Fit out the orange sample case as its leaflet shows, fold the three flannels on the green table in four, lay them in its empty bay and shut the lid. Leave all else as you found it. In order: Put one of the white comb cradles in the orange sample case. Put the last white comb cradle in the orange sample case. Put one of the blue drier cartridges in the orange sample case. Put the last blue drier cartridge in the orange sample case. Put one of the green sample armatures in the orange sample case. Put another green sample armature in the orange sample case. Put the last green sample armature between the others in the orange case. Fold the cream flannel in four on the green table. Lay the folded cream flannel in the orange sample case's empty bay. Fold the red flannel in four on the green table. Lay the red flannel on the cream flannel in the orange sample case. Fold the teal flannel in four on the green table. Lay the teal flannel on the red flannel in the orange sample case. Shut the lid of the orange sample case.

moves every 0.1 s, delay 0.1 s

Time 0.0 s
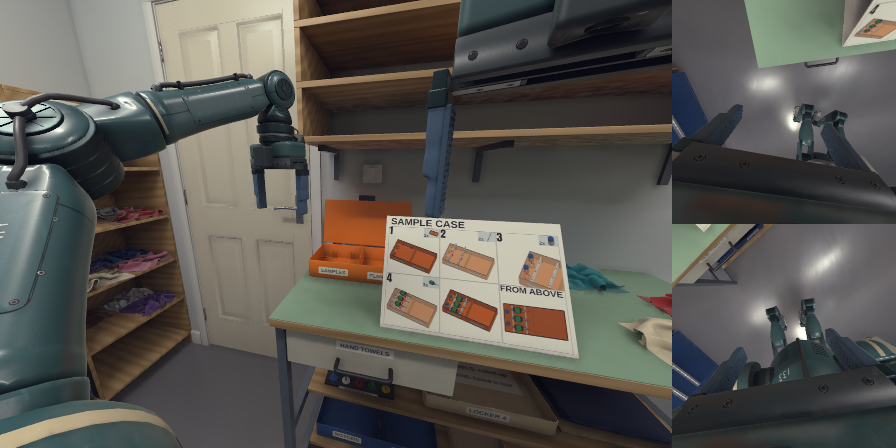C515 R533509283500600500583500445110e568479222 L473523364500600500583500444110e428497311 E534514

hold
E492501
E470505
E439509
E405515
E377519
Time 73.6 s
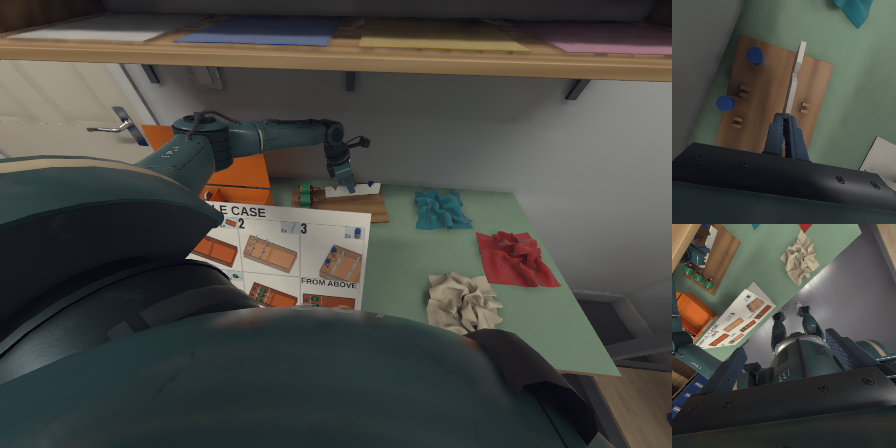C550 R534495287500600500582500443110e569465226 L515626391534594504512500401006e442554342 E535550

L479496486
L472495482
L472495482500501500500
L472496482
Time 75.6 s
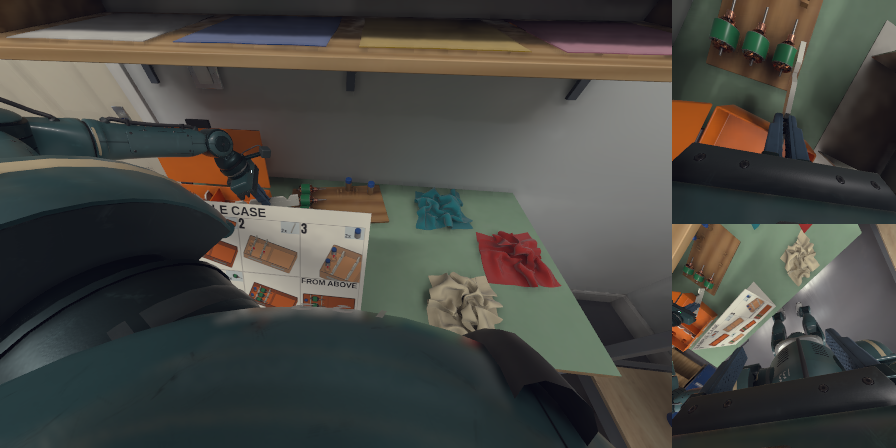C550 R534495287500600500582500443110e569465226 L447621371534594508522500402006e392535310 E535550

L470500503500485500500e491495487
L469500503500485500500
L469499503500486500500
L469500503500486501500
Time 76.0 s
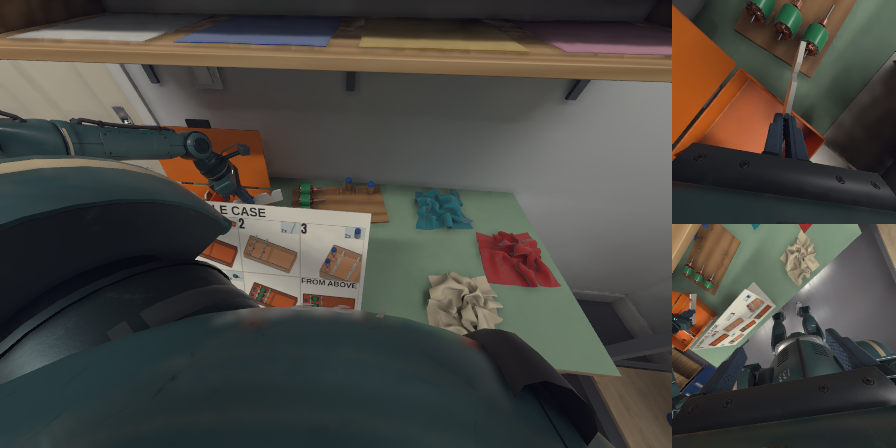C550 R534495287500600500582500443110e569465226 L434621372531594514542500409006e389533305 E535550

L469500503500485500500
L470500503500485500500
L469500503500486500500
L470500503500486500500
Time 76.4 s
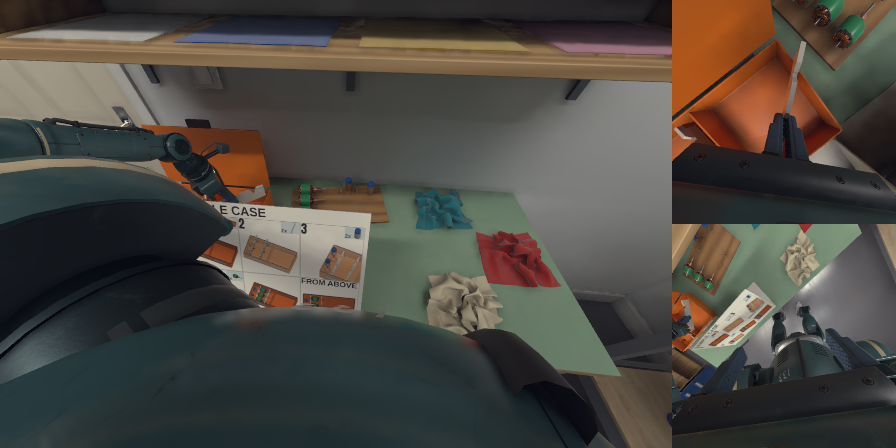C550 R534495287500600500582500443110e569465226 L423621373528594520558500419006e387531302 E535550

L469500503500485500500
L471500503500485500500
L472500504501485500500
L474500504501484501500
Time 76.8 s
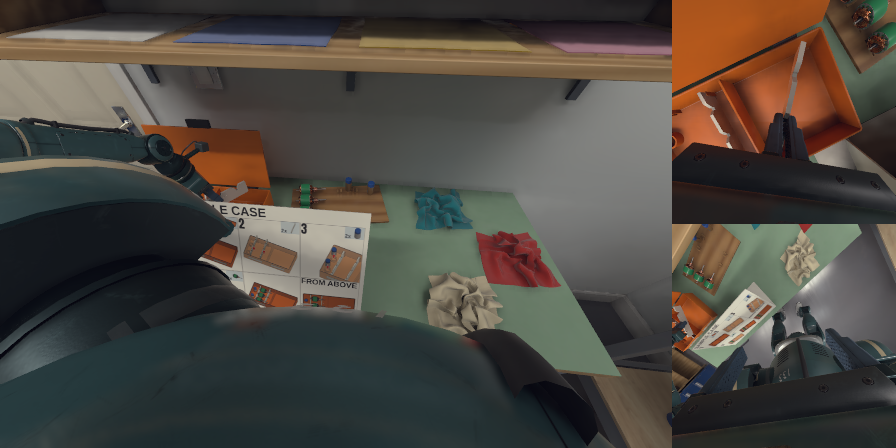C550 R534495287500600500582500443110e569465226 L410621374523594525574500433006e386529299 E535550

L473500504500484501500
L473500504500484500500
L472501504500484500500
L473500504500484500500
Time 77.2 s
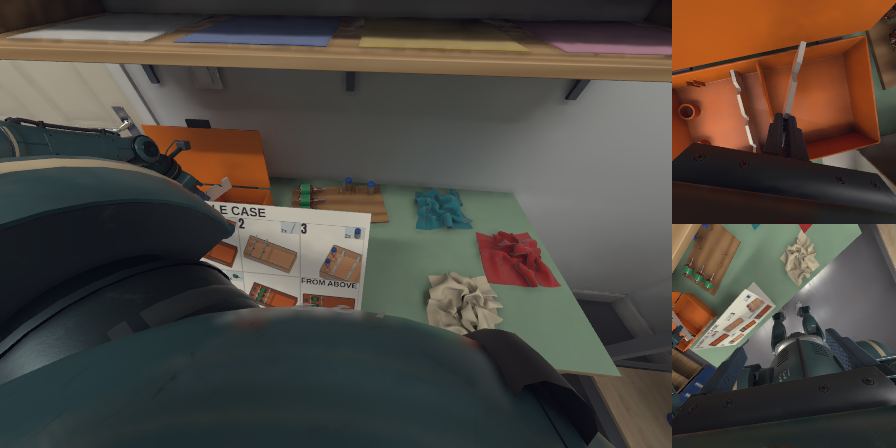C550 R534495287500600500582500443110e569465226 L398622376516594531589500454006e386528297 E535550

L474500504500484500500
L474500504500484500500
L473501504500484500500
L473501504500484500500
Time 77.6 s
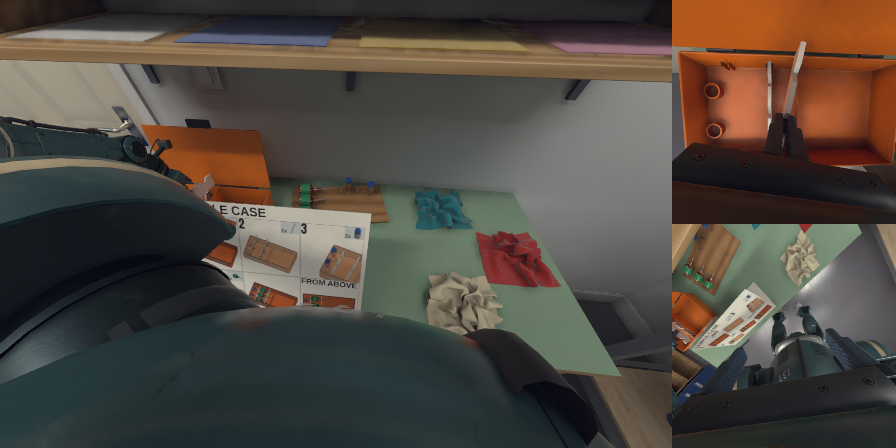C550 R534495287500600500582500443110e569465226 L387622378509594533597500476006e386528298 E535550

L473501504501484500500
L476501504500487500500
L479502503500490500500
L482503503500492500500
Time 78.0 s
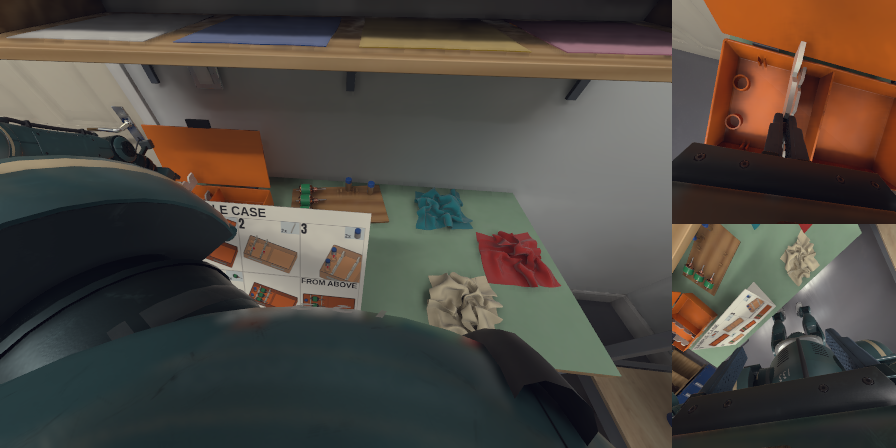C550 R534495287500600500582500443110e569465226 L377622379503594534600499493006e386529299 E535550

L482504503500491500500
L481504503500491500500
L481504504500491500500
L481503503500491500500
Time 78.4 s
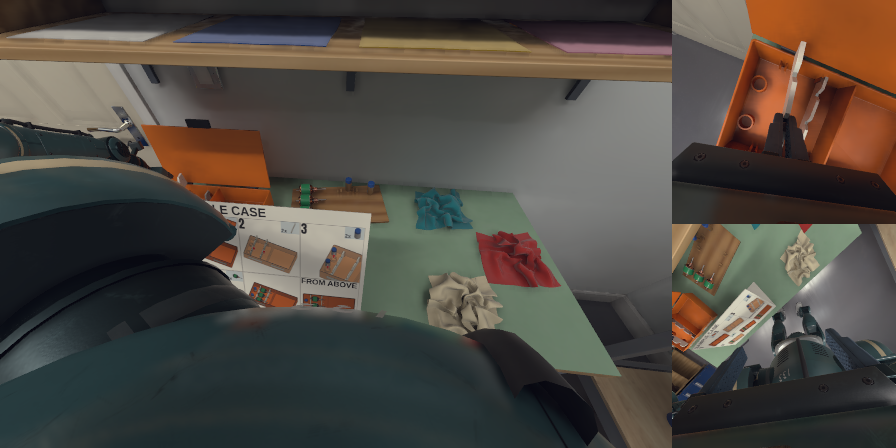C550 R534495287500600500582500443110e569465226 L370624381499594534600499506006e387531302 E535550

L483503503500492500500
L489502502500495500500
hold
hold
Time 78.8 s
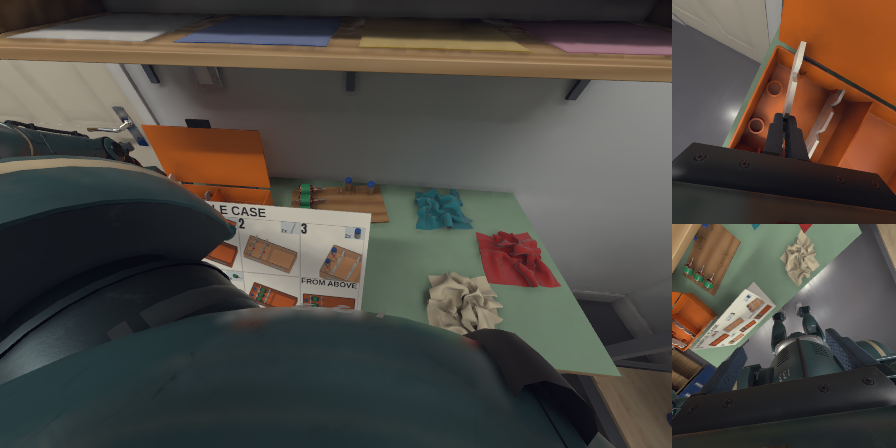C550 R534495287500600500582500443110e569465226 L364625382496594534599499516006e389533304 E535550

hold
L499501498
L499502496
L500503497
L500505499
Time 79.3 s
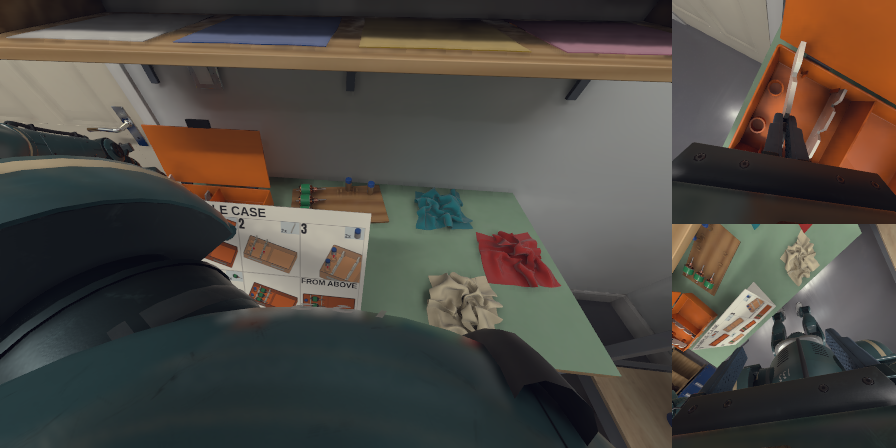C550 R534495287500600500582500443110e569465226 L363626381496594534599499515006e388533304 E535550

L500506500
L500506500
L500503500
hold
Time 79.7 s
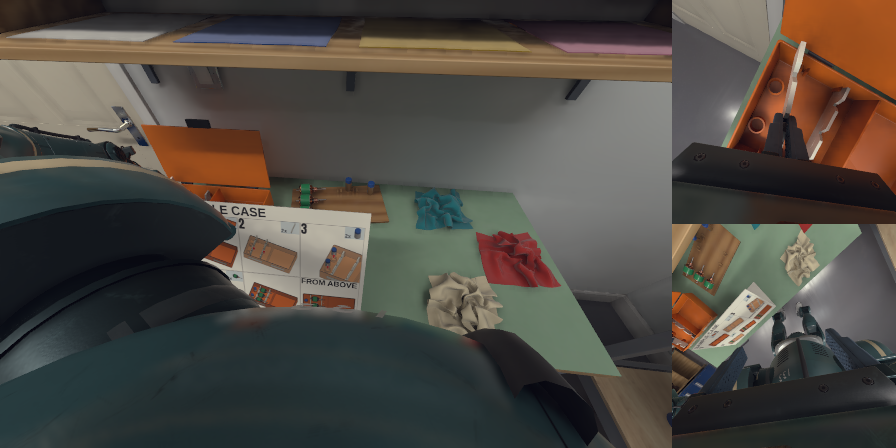C550 R534495287500600500582500443110e569465226 L363628381496594534599499516006e389534305 E535550

hold
L500502500500502500500
L500504500
L500505500500502500500
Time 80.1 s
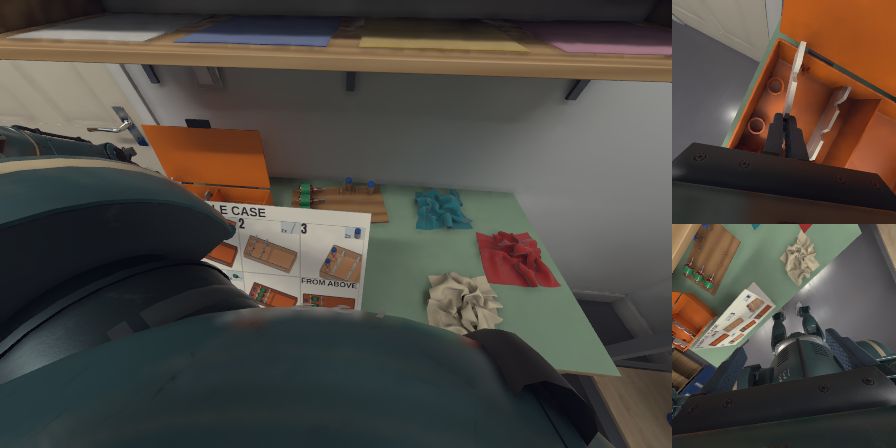C550 R534495287500600500582500443110e569465226 L363629381496594534599499514006e389534305 E535550

L500505500500503500500
L500504500500505500500
L501503501500506500500
L500503500500507500500
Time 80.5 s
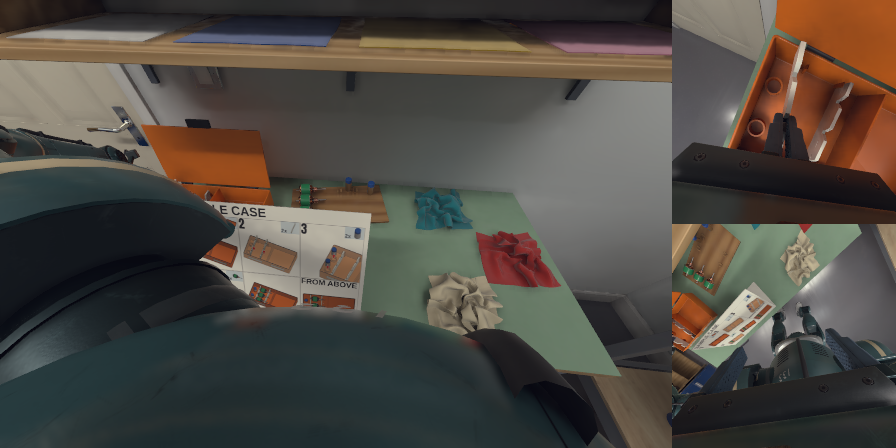C550 R534495287500600500582500443110e569465226 L363631381498594534600499508006e390535307 E535550

L500503500500507500500
L500503500500507500500
L500502500500507499500
L500502500500508499500
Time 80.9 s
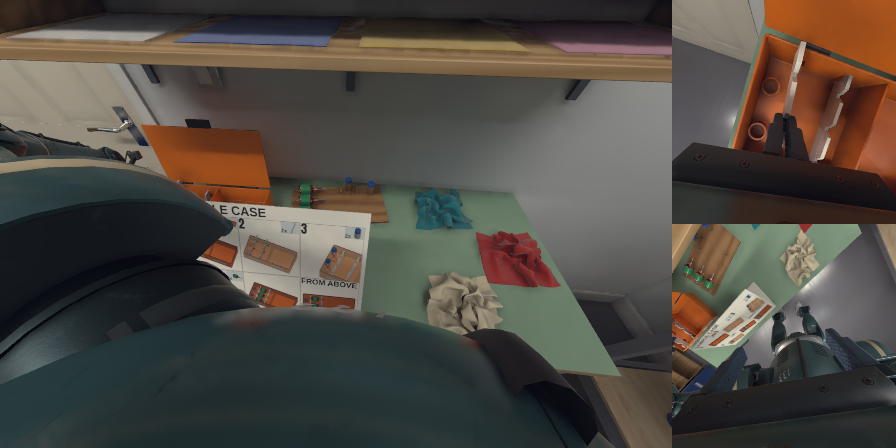C550 R534495287500600500582500443110e569465226 L363632381502594534600499497006e390537308 E535550

L500502500500507500500
hold
hold
hold
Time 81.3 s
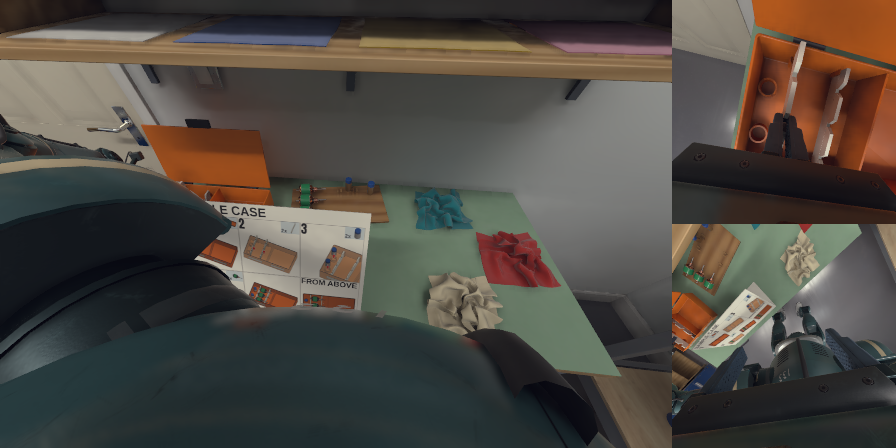C550 R534495287500600500582500443110e569465226 L363632381504594533600499491006e391538309 E535550

L500502500500501500500
L499503500
L499504501501500500500
L499504501
L500504500
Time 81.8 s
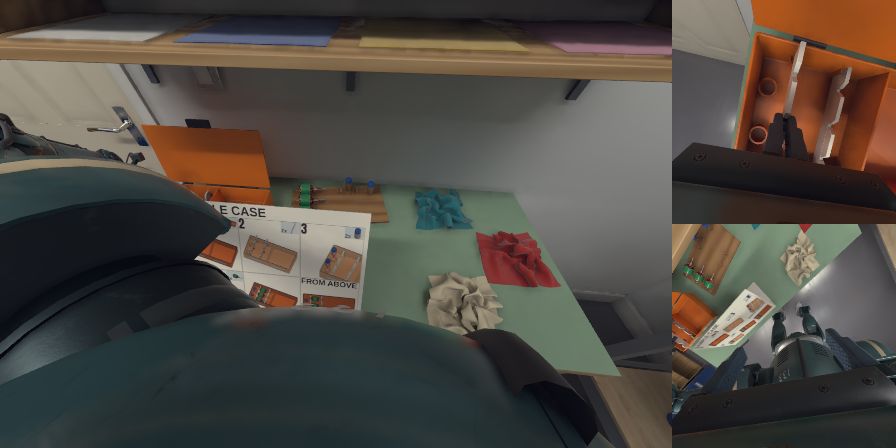C550 R534495287500600500582500443110e569465226 L363633381504594534600499491006e392538309 E535550

L500504500
L501505500
L500505500
hold
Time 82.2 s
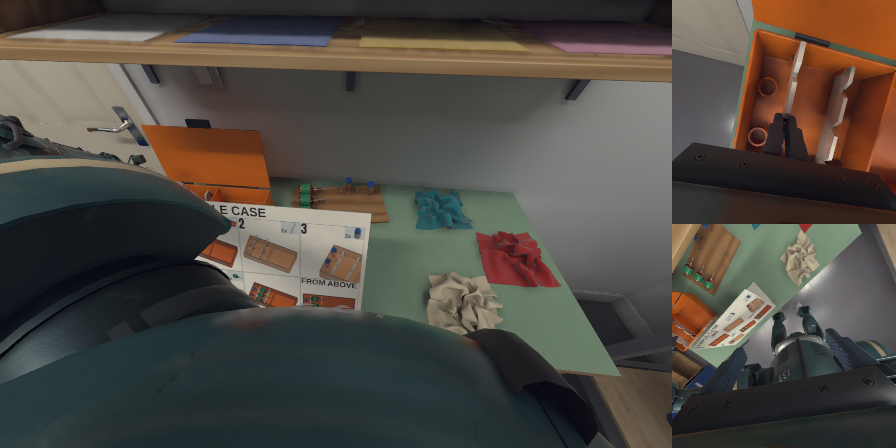C550 R534495287500600500582500443110e569465226 L363635381504594534600499491006e392539310 E535550

hold
hold
L500503500
L501505501
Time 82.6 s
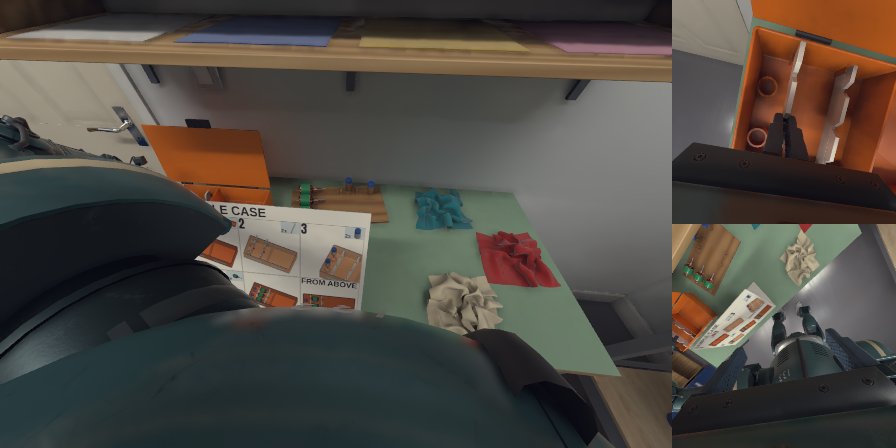C550 R534495287500600500582500443110e569465226 L363636381504594534600499491006e393540312 E535550

L501507500
L501506500
hold
hold
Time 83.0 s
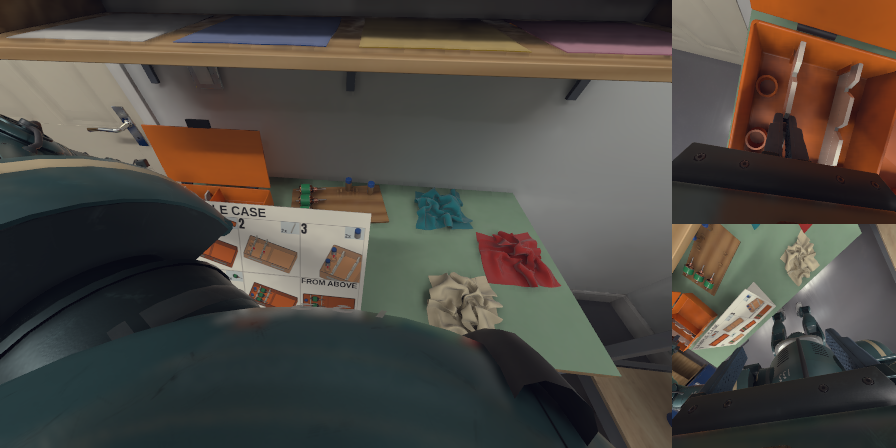C550 R534495287500600500582500443110e569465226 L363639381503594534600500491006e394541313 E535550

hold
hold
hold
L502500500
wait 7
R500502500 L502502500
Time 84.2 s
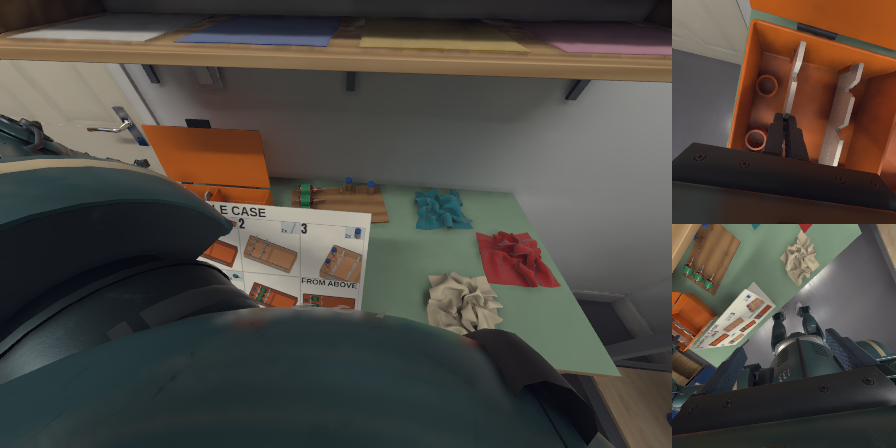C550 R534495287500600500582500443110e569465226 L363639381503594534600500491006e394541313 E535550

R500507500e500507500 L502508500e500508500
R501513500e500513500 L502513500e500514499
R501513500e499514500 L502513500e499514499
R500506500e499507500 L502507500e500507500
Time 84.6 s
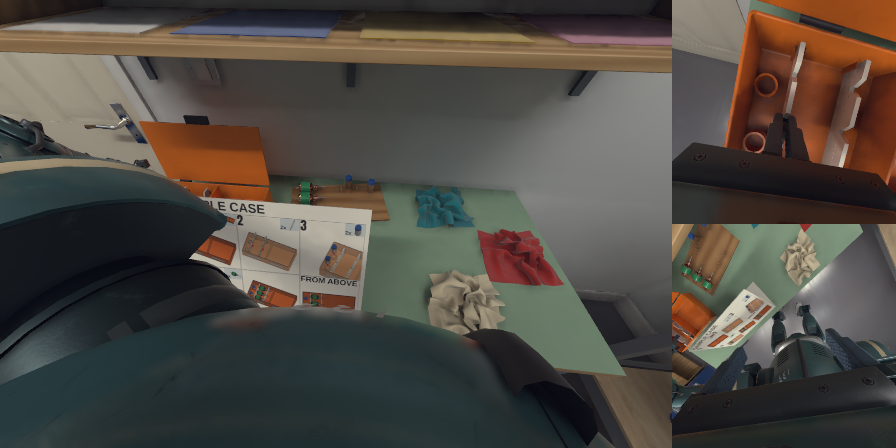C550 R534496287500600500582500443110e568465226 L363638381503594534600500491006e393541313 E535550

hold
hold
hold
hold
L502505500
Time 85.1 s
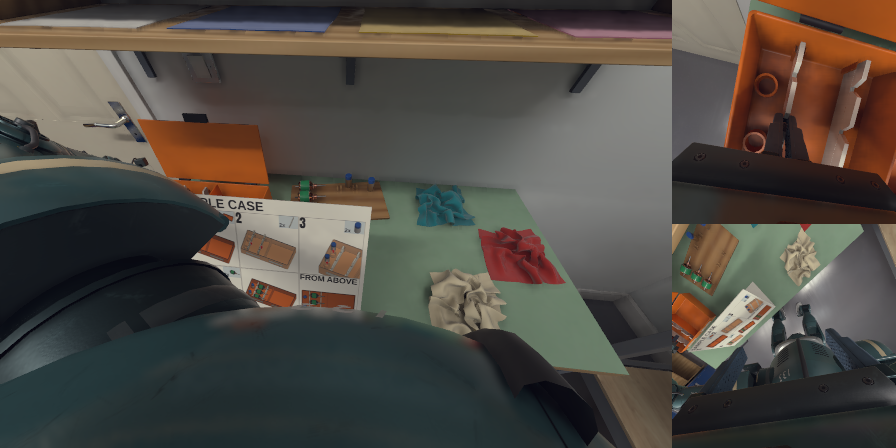C550 R534495287500600500582500443110e568465226 L363637381503594535600500491006e393541313 E535550

L502503500499501500514
hold
L501502500500500500500
hold
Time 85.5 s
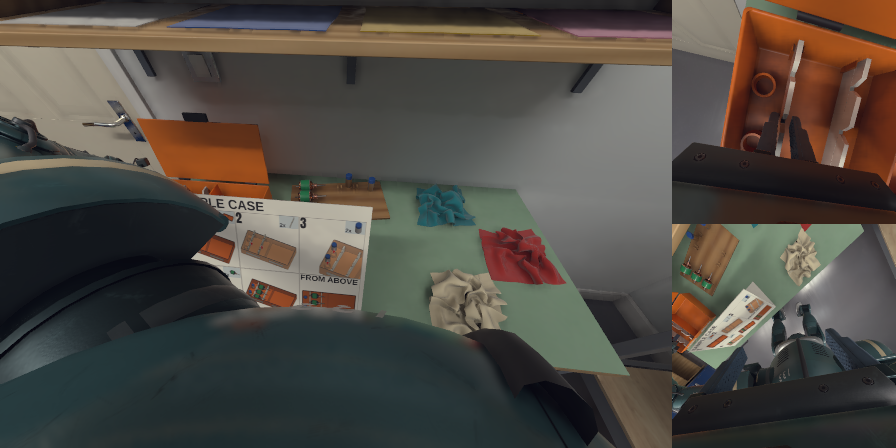C550 R534495287500600500582500443110e569465225 L364638381504594534600499490020e393540312 E535550

hold
hold
hold
hold
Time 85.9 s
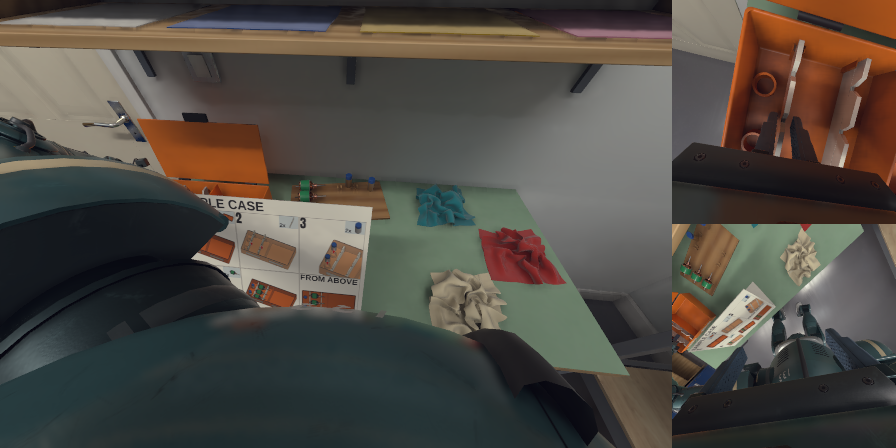C550 R534495287500600500583500443110e569465225 L363638381504594534600500491020e393540312 E535550

hold
L499500500
L499500500
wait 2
L500493499
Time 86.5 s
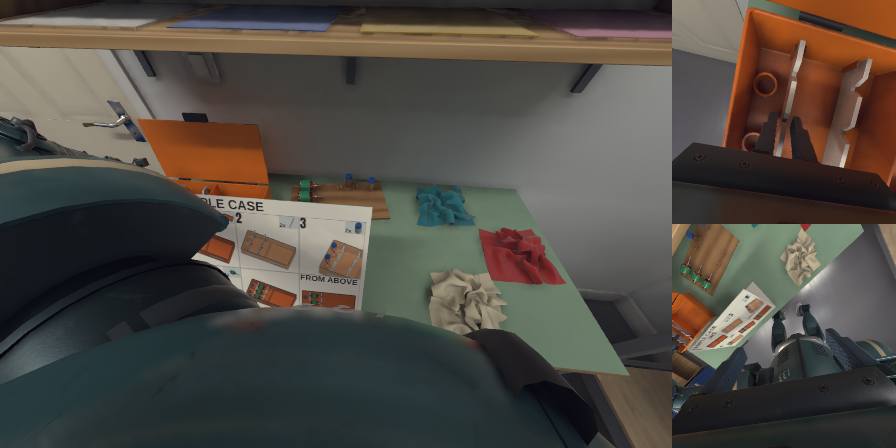C550 R534495287500600500582500443110e569465225 L363638381504594534600500491020e393540312 E535550

L499486498
L499482498
L500482499500500500503
L500483499
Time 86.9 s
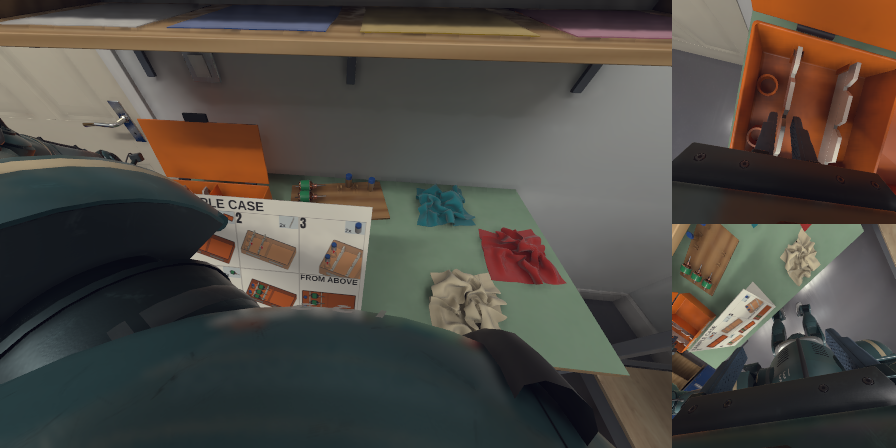C550 R534495287500600500582500443110e569465226 L363631380504594534600500491023e390537307 E535550

L501483498499500500503
L510484496499503500500
L520485494499506500504
L525486493498508501500
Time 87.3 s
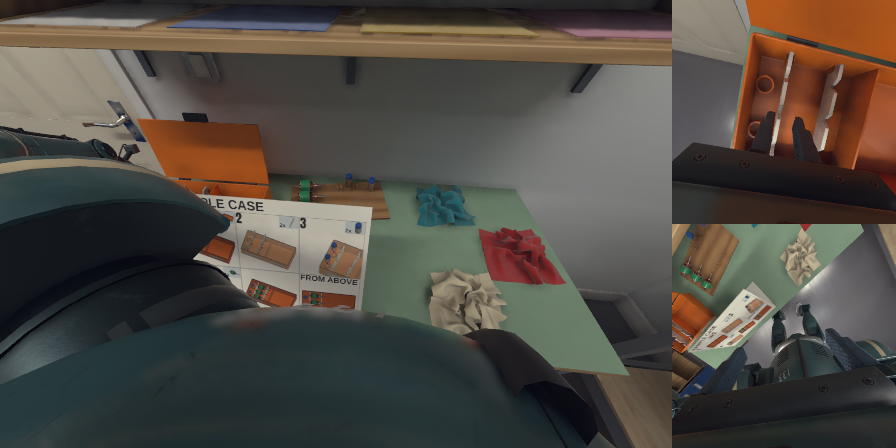C550 R534495287500600500582500443110e569465225 L366625379505594533599499488029e388534303 E535550

L526486493498509501504
L527486493498509501500
L525487493498508500500
L516492496
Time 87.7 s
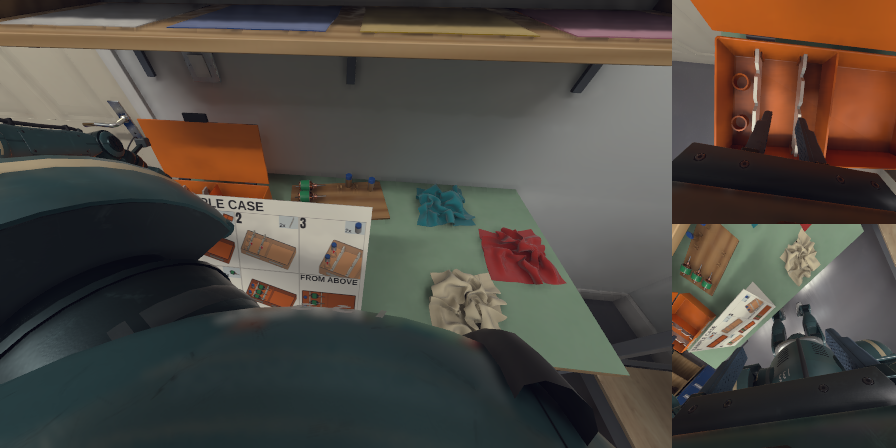C550 R534495287500600500582500443110e569465226 L378619376508595530597500474034e385528296 E535550

hold
hold
hold
L516500503501504499500
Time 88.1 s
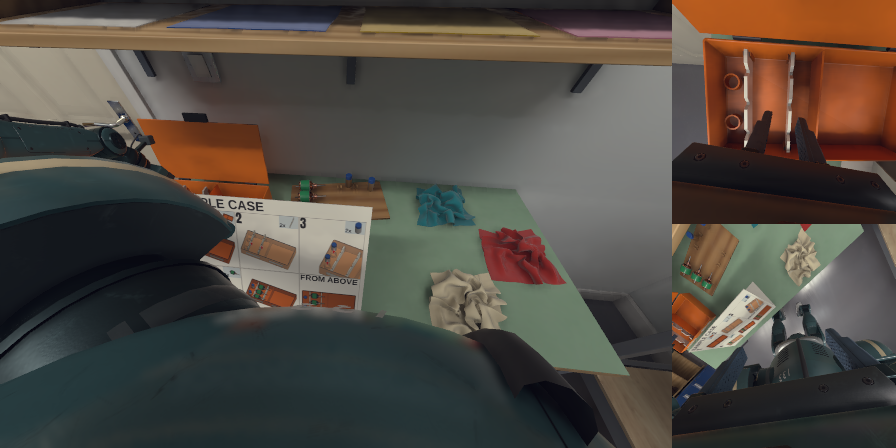C550 R534495287500600500583500443110e569465225 L380618376508595529596500473034e385527296 E535550

L533500507503508499500
L542500509504510499500e500503501
L541500509504510499503
L541500509504510498500
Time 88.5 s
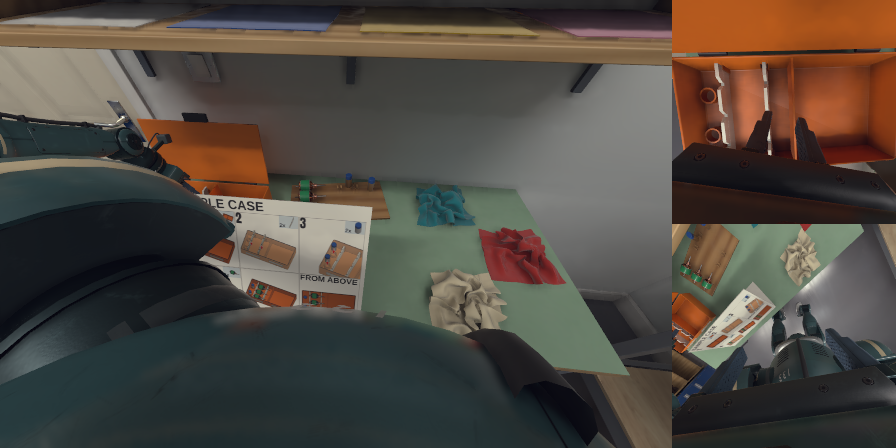C550 R534495287500600500582500443110e569465225 L395618379514594532592500461036e385528297 E535550

L541500509504510498500
L541500509504510498500
L540500509503509498500
L541499509503509498500
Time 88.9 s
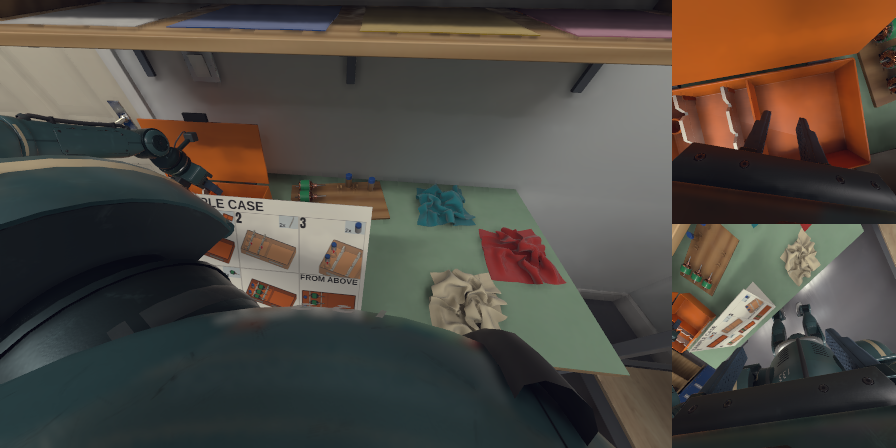C550 R534495287500600500582500443110e569465226 L412618382521591535586500449037e387530300 E535550

L540499508503509498503
L538501506503506498500
L537502504502502499504
L537502503502500499500
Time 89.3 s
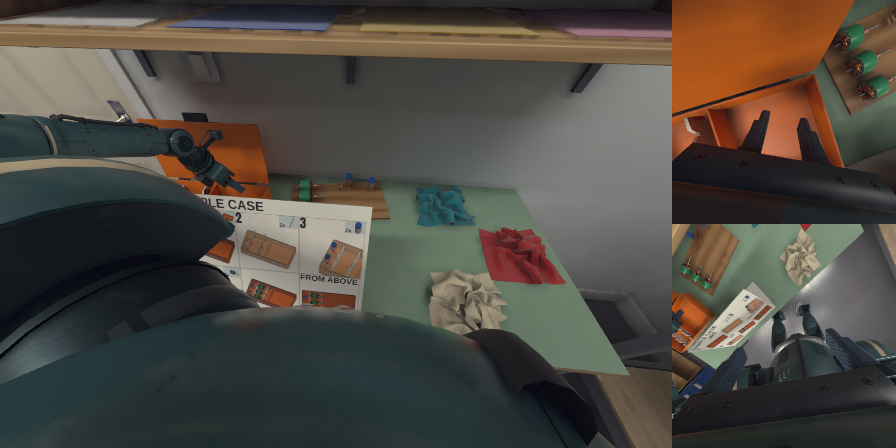C550 R534495287500600500582500443110e569465226 L426618385526590536581500442041e388531303 E535550

L537502503
L536502503502500499500
L536502503
L536502504502500499500
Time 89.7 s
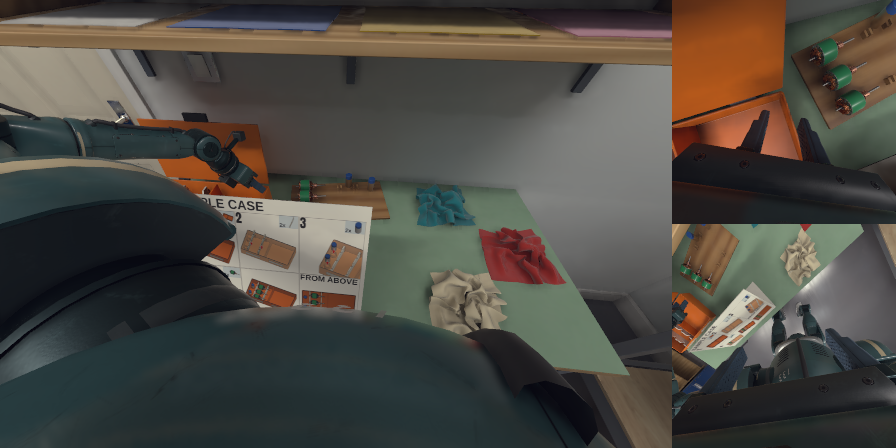C550 R534495287500600500583500443110e569465226 L443618386527588538581500442041e392535310 E535550

L537501504501500499503
L536502503501500499500
L537501503502500499500
L537502503502500499500
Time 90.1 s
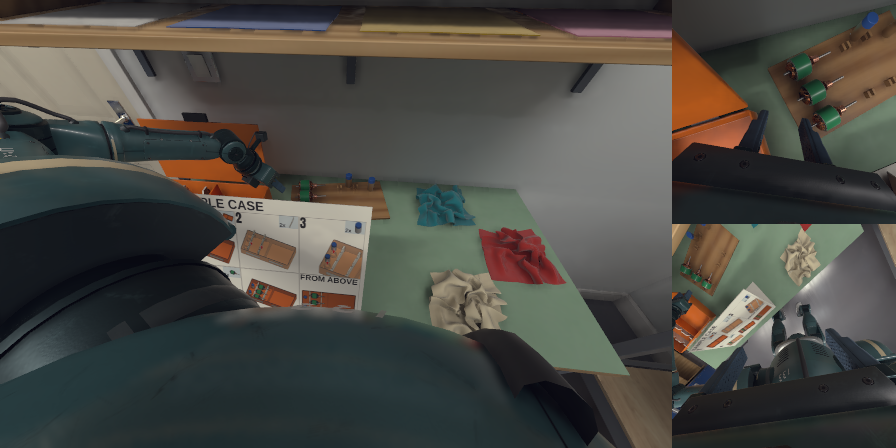C550 R534495287500600500582500443110e569465225 L458619387528587539581500441044e396539316 E535550

L537501504502499499500
L536501508501497499500
L537500512501496499500
L537500514501495499500e525513521
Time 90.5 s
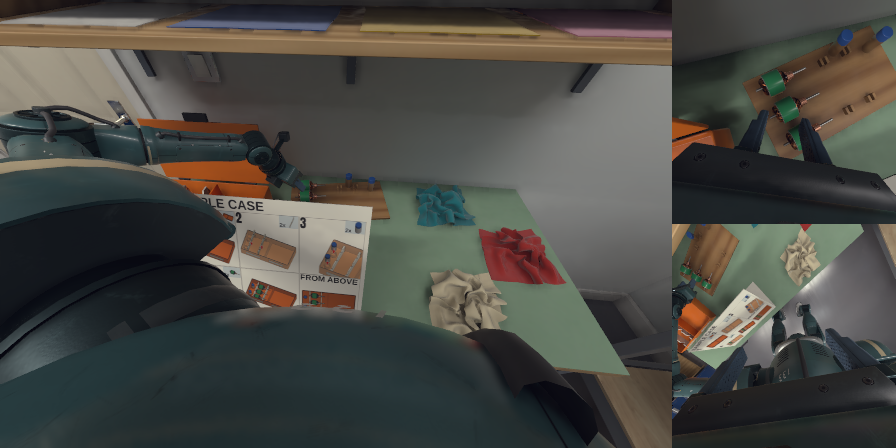C550 R534495287500600500582500443110e569465226 L472620390528586541582500443044e401544322 E535550

L535500514501496499500e524509519
L522499509501497499500
hold
hold
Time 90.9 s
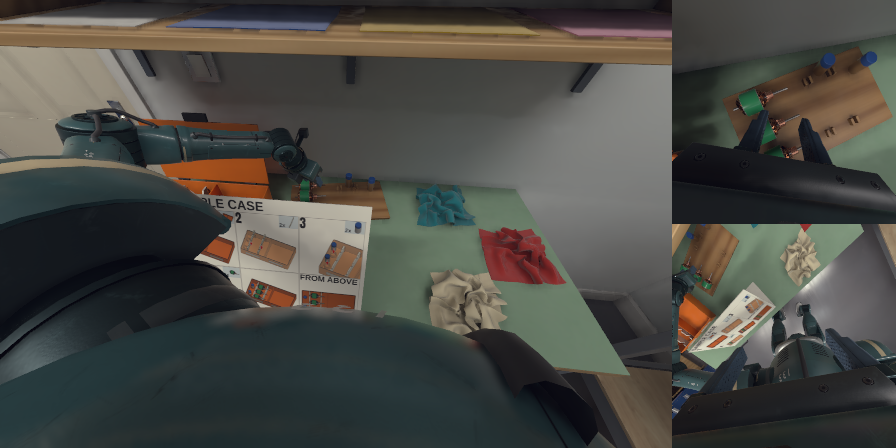C550 R534495287500600500582500443110e568465225 L483619394527586544585500448044e411548329 E535550

hold
hold
hold
Le501493502
L500500500e503488504
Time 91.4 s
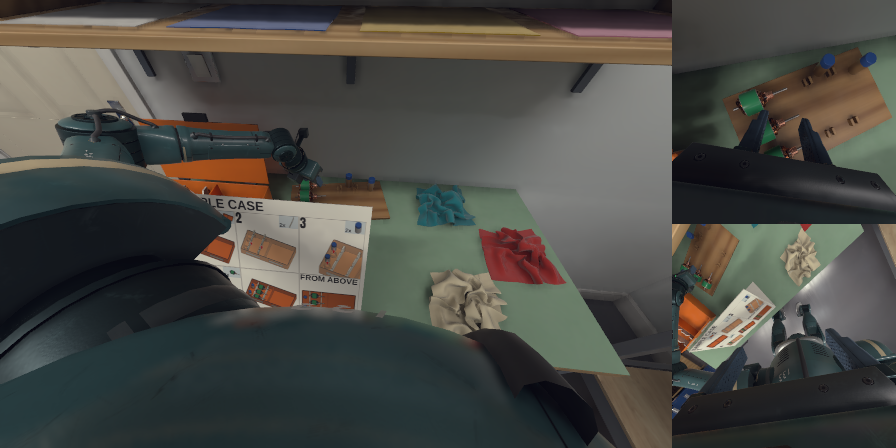C550 R534495287500600500583500443110e569465225 L483619394527586544585500448044e411547329 E535550

Le503487504
hold
Le504491504
L500500500e505487505
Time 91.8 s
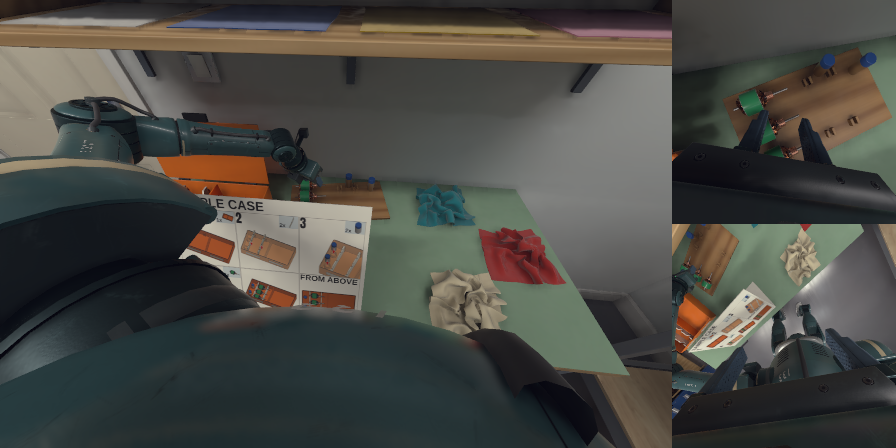C550 R534495287500600500582500443110e569465225 L483620394527586544585499448044e412543331 E535550

L501499501e504487504
Le503491503
L500500500
hold
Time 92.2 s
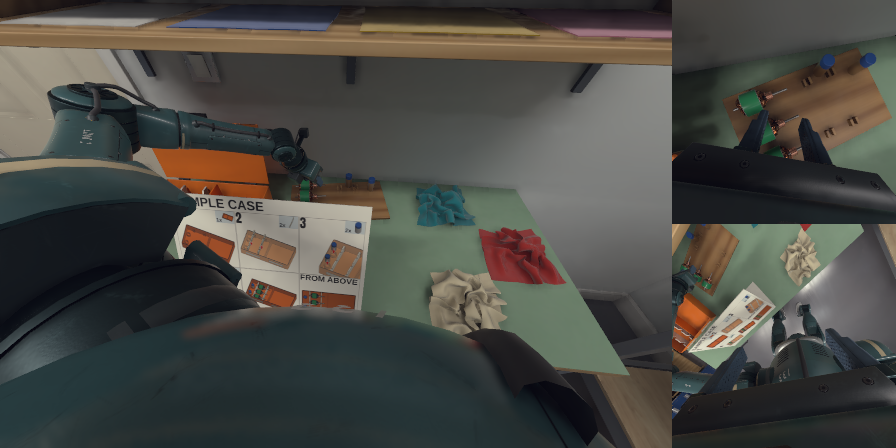C550 R534495287500600500582500443110e569465225 L483620394527586544585499448044e413539332 E535550

hold
L510503505501499501500
L521505510501498500500
L527507512501498500500
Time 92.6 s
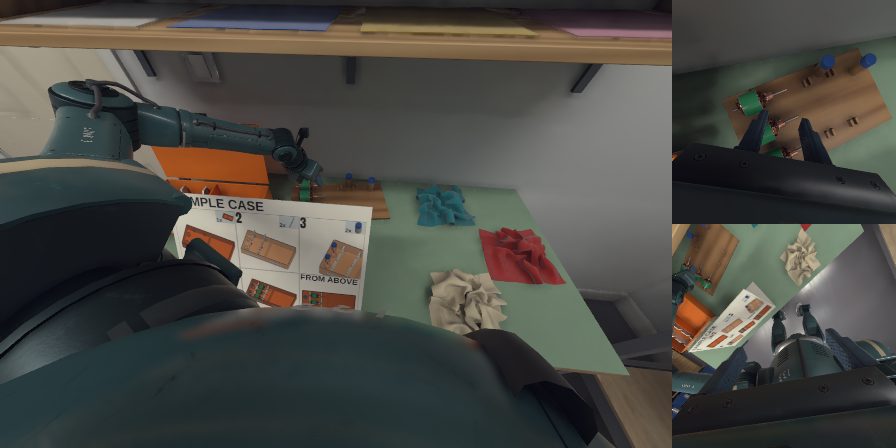C550 R534495287500600500583500443110e569465226 L486620396527586545586500449044e418539335 E535550

L526507512500497500500e529501515
L525506512501497500500
R500500500 L525505513501497500500
L525506512501497500500
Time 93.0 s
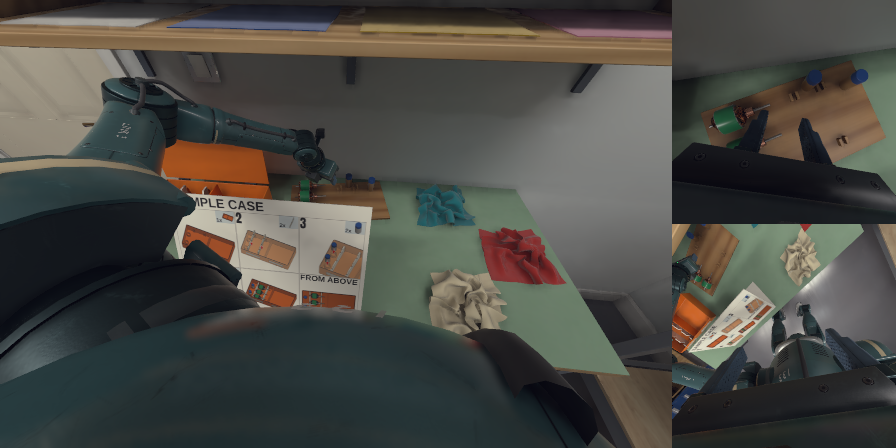C550 R534495287500600500583500443110e569465225 L497623401525585546588501452044e429541340 E535550

L526507512500497499500
L526507512500497499500
L524506511501498500500
L515503506501499500500
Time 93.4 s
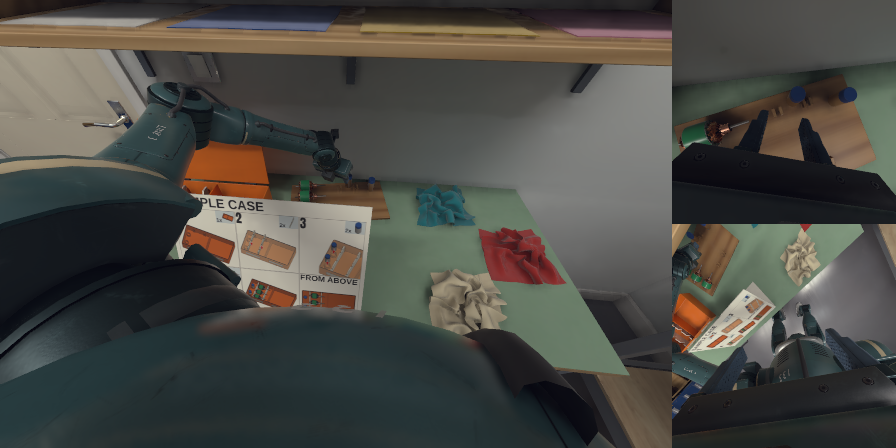C550 R534495287500600500582500443110e569465225 L506626406523585547590500456044e439543343 E535550

L505501502
hold
hold
hold
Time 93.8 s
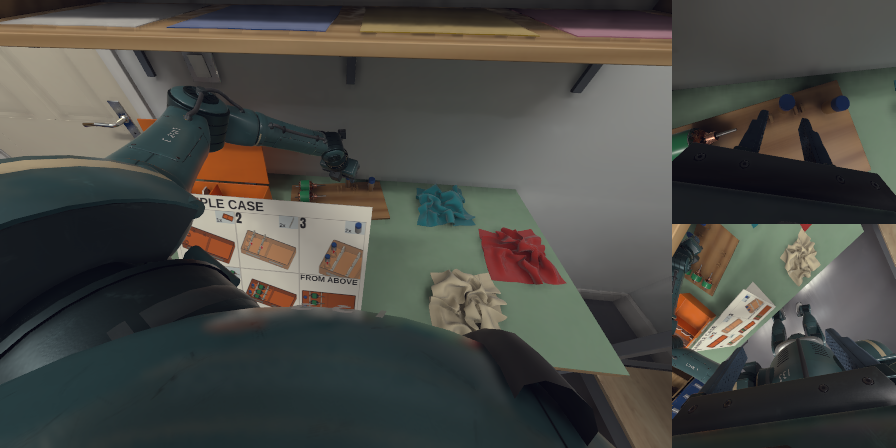C550 R534495287500600500582500443110e569465226 L510626407523585548590500456044e443544344 E535550

hold
L502504504500499500496
L504509508500499500494
L506512509
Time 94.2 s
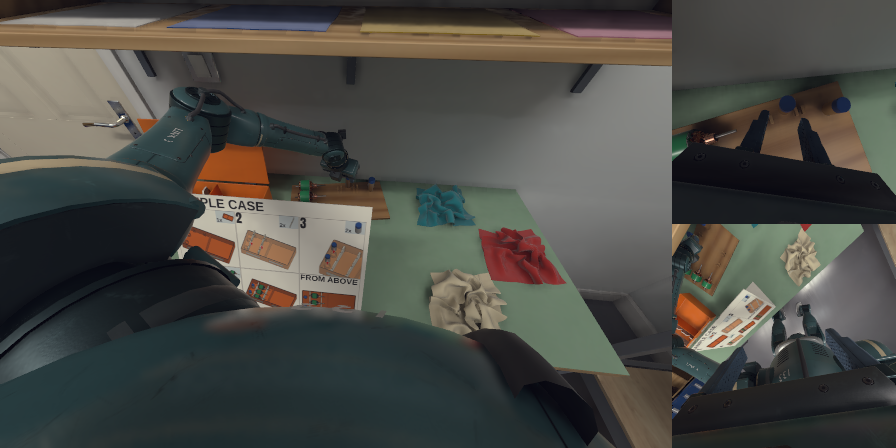C550 R534495287500600500582500443110e569465226 L510627408522585548590501457038e443545344 E535550

L505511508
L504508507
L503506505
L502505504
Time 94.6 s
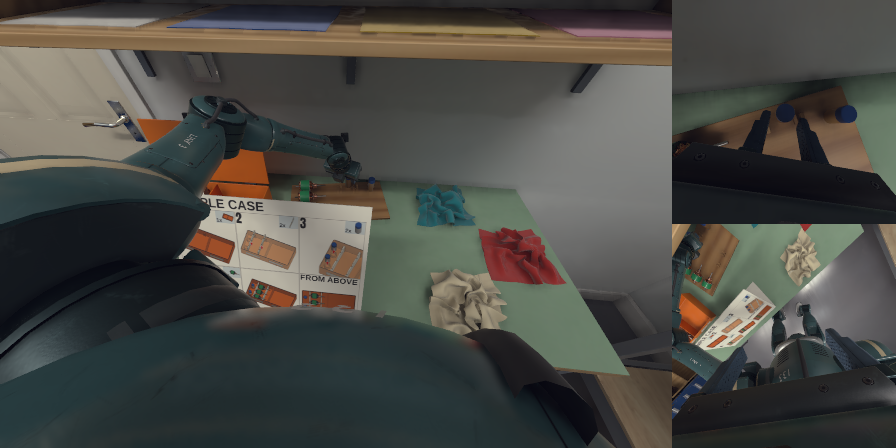C550 R534495287500600500582500443110e569465226 L512631412522585548590501457038e449548344 E535550

L502505504
L501503503499500500500
L500501501
hold
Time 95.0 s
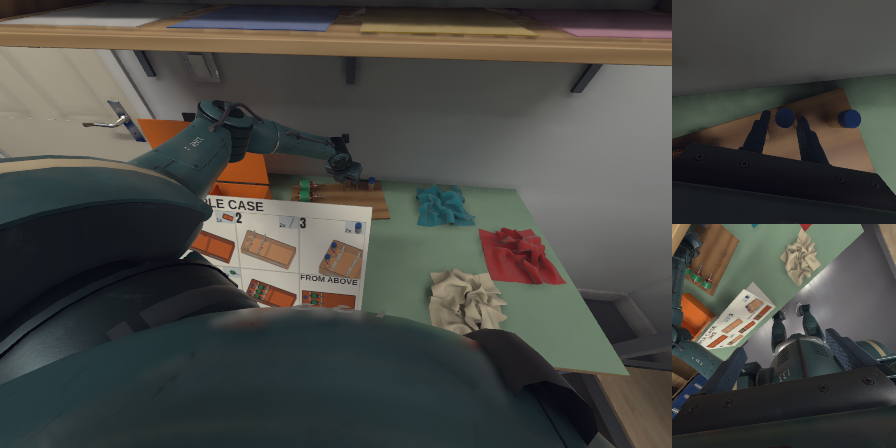C550 R534495287500600500582500443110e569465225 L513633413522585548590500457038e451550344 E535550

hold
L500500500500500500493
hold
hold
